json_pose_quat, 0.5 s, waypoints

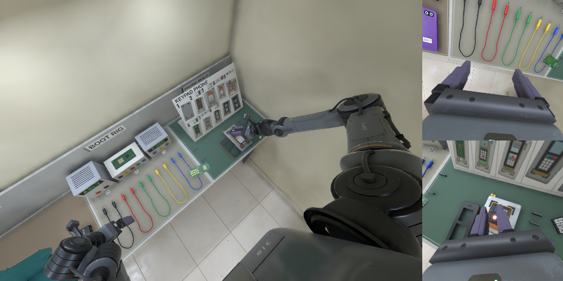R 446 -425 57, 63 37 -68, 51 -86 0, 22. L 370 269 227, 12 -10 -99, 9 -99 11, 94. Base. Head -40 66. Camera 206 -38 891, 31 -26 -91, -64 -77 0
{"right": {"position": [0.446, -0.425, 0.057], "rotation": [0.105, -0.885, -0.241, -0.385], "gripper": 0.022}, "left": {"position": [0.370, 0.269, 0.227], "rotation": [0.054, 0.996, 0.046, 0.060], "gripper": 0.094}, "base": [0.000, 0.000, 0.000], "head": [-0.693, 1.150]}

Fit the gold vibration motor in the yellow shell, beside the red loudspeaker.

{"right": {"position": [0.464, -0.418, 0.064], "rotation": [0.062, -0.929, -0.171, -0.322], "gripper": 0.028}}
